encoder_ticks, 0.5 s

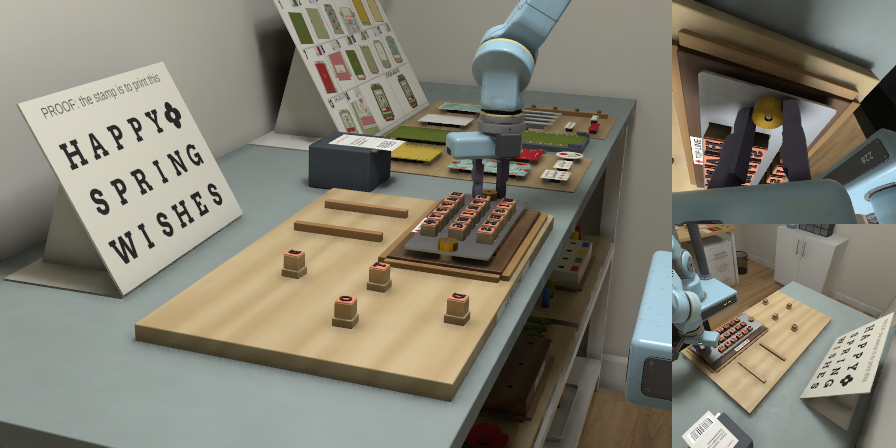R joints 52 33 32 126 -45 35 -123, 417 -176 881, -1 0 -100, -84 -54 1, 25. Torso joints 506. Camera 134 1246 1287, 34 -89 -31, -93 -36 2
2637,2427,2417,3487,1536,2445,649,25,506

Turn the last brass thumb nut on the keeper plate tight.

2544,2399,2312,3498,1650,2400,1007,19,506
